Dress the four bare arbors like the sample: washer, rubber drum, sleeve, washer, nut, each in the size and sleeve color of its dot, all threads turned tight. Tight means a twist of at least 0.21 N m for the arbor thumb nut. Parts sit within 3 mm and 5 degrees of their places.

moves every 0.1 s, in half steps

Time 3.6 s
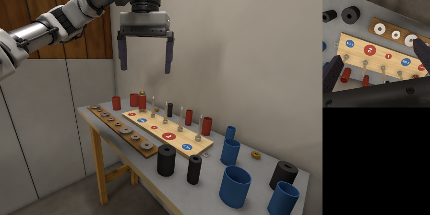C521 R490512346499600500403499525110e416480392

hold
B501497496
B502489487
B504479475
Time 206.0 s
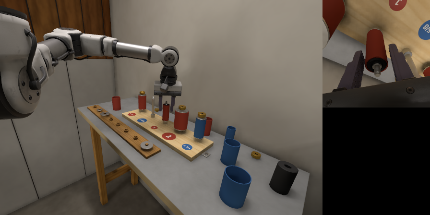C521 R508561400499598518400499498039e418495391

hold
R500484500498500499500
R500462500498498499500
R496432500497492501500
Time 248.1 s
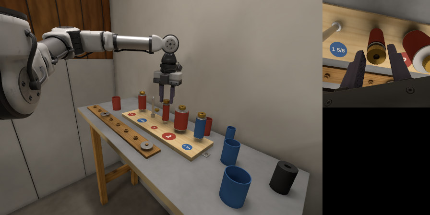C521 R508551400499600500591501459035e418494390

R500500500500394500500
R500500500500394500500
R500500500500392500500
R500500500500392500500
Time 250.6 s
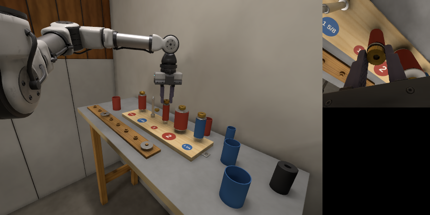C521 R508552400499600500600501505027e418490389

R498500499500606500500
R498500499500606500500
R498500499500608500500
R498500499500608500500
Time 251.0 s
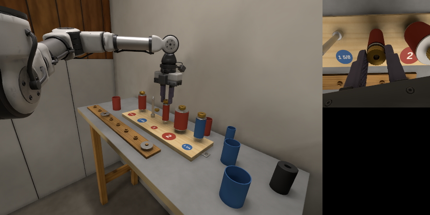C521 R508552400500600500574500433027e418495390

R498500499500606500500
R498500499500606500500e500524504
R497500501500608500500
R497500501500608500500
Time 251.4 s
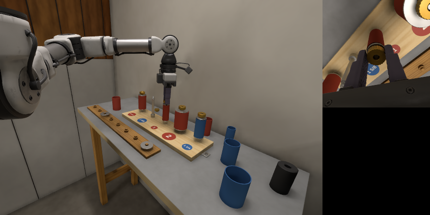C521 R509552399500600500504500400027e418499391

R497500501502606501500
R497500501502606501500
R497500501502606501500
R497500501502606501500
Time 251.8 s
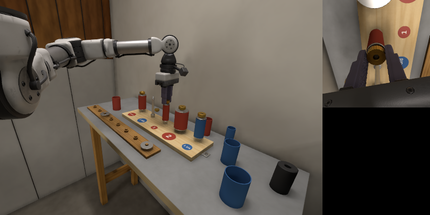C521 R508552399500600500433500426027e418502392

R497500501500606500500
R497500501500608500500
R497500501502608501500e499516502
R497500501502606501500
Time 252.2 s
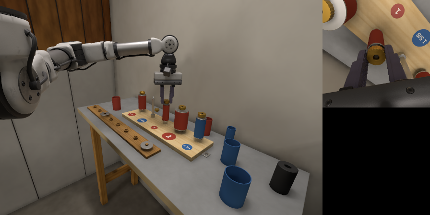C521 R508552399500600500400500495027e418505392

R499500502500606500500
R499500502500606500500
R499500502500606500500
R499500502502608501500
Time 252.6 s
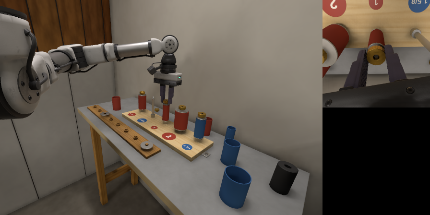C521 R508552399500600499426500567027e419508393

R499500502502608501500
R499500502500600500510
R499500502500562500508
R499500502500524500500
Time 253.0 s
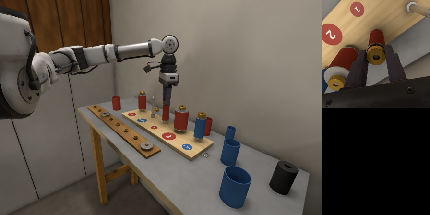C521 R508552400500600499474501597033e419509393

hold
R500500500500492500500e502508501
R501500498502456501500
R501500498500416500500
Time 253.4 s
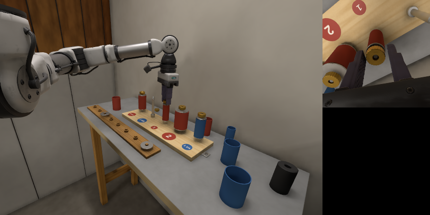C521 R508552400499600500455500589035e419510393

R500500500500398500500
R500500500500394500500
R500500500500392500500
R500500500500392500500
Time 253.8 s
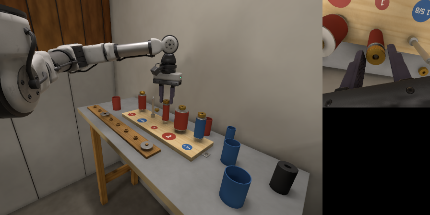C521 R508552400500600500405500531035e419507393

R500500500500394500500
R500500500500394500500
R500500500500394500500
R500500500500394500500
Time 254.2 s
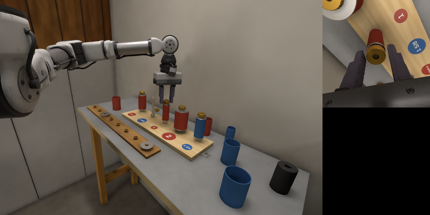C521 R508552400500600500410500455035e418504392

R500500500500394500500
R500500500501392498500e496494498
R500500500501392498500
R500500500498394499500
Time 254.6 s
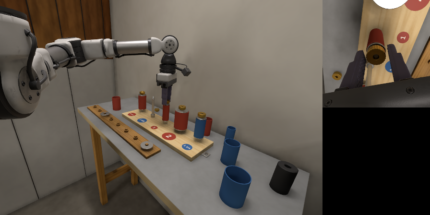C521 R508552400500600501468500405035e418502392

R500498500498394499500
R500500500500394500500
R500500500500394500500
R500500500500392500500
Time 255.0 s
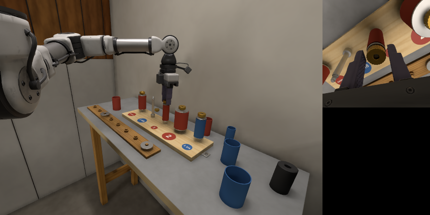C521 R508552400500600500545500410035e418498391

R500500500500392500500
R500500500500394500500
R500500500500394500500
R500500500500394500500
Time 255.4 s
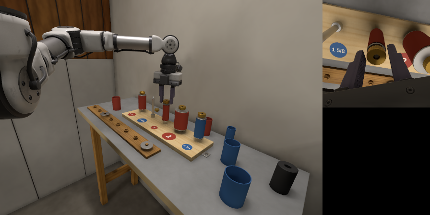C521 R508552400499600500595501468035e418494390

R500500500500394500500e502484496
R500498500500394500500
R500500500500392500500
R500500500500392500500
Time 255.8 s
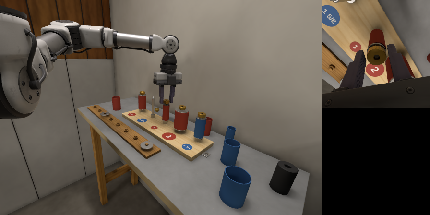C521 R508552400499600500589501545035e418489389

R500500500500394500500
R500500500500402500500
R500500500500438500500
R500500500500476500500
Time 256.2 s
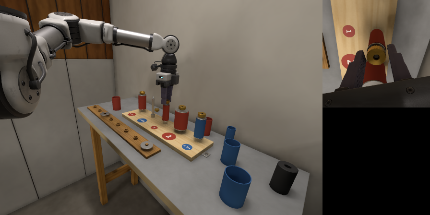C521 R508552400499600500551501586035e419484388

hold
R500500500500500500481
hold
hold
hold
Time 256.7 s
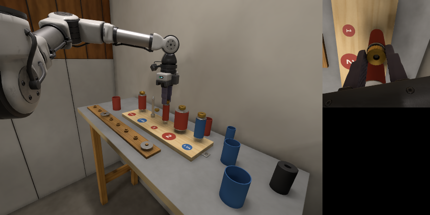C521 R508552400499600500550501586029e419484388

hold
hold
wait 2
R500500500500546500500
R500500500500592500500e496530509
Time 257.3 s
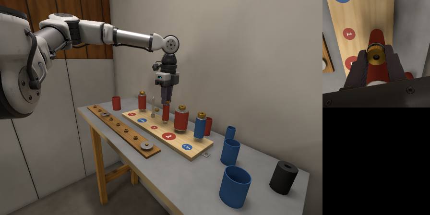C521 R508552400499600500568501573027e419485388

R500500500500612500500
R500500500500614500500
R500500500500614500500
R498500499500614500500
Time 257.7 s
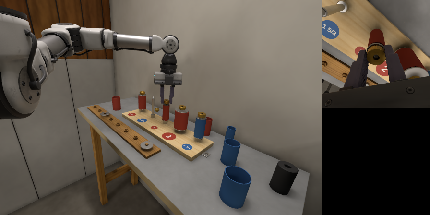C521 R508552400499600500600501498027e418491390

R498500499500614500500
R498500499500612500500
R498500499500612500500
R498500499500614500500
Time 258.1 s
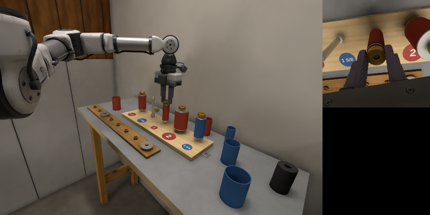C521 R508552400500600500566500425027e418496391

R498500499500614500500e502526505
R498500499500614500500
R497500501500614500500
R497500501500614500500
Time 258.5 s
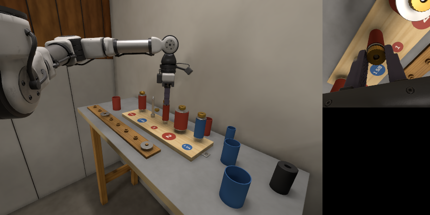C521 R509552399500600500488500401027e418501392

R497500501500612500500
R497500501502608501500
R497500501502586501500
R497500501500560500500
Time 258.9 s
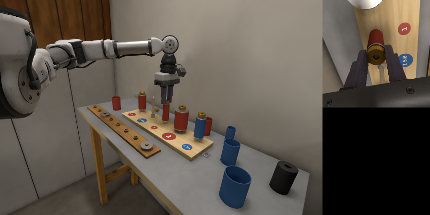C521 R508552399500600500427500431027e418503392

R497500501500548500500
R497500501500546500500
R497500501500544500500
R497500501500544500500
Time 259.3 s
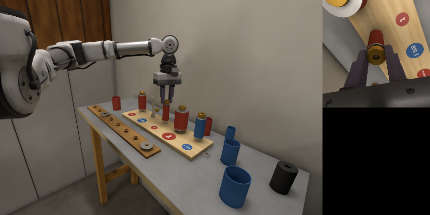C521 R508552399500600499409500459027e418504392

R497500501502544501500
R497500501502544501500
R497500501500544500500
R499500502500546500500e497512501
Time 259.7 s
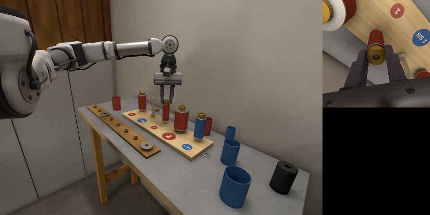C521 R508552399500600499400500491027e418505392

R499500502500546500500
R499500502500544500500
R499500502500544500500
R499500502500544500500
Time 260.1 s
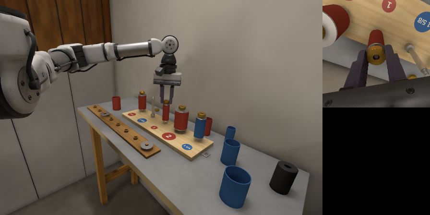C521 R508552399500600499403500524027e419507393

R499500502500544500500
R499500502500544500500
R499500502500546500500
R499500502500546500500
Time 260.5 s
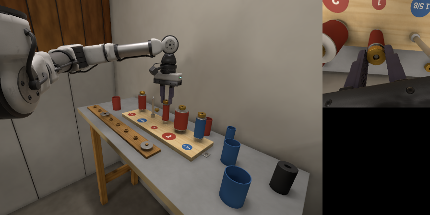C521 R508552399500600499416500555027e419508393

R499500502501546498500
R499500502501544498500
R497500501500534500500
R497500501501522503500
